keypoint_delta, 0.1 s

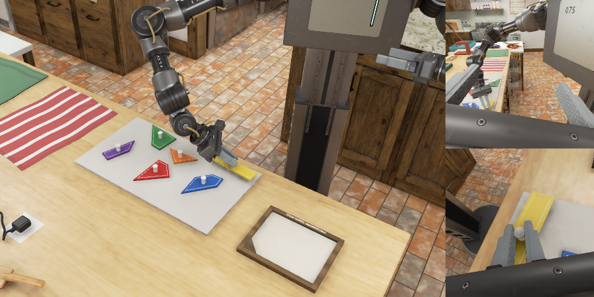R 63 960 1107, 75 66 -4, -5 0 -100, 14. L 444 571 1083, -82 7 56, 56 25 79, 110. Camera 1006, 2 64 77, 100 -3 0

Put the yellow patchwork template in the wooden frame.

R506474495501500478500500506 L500500500
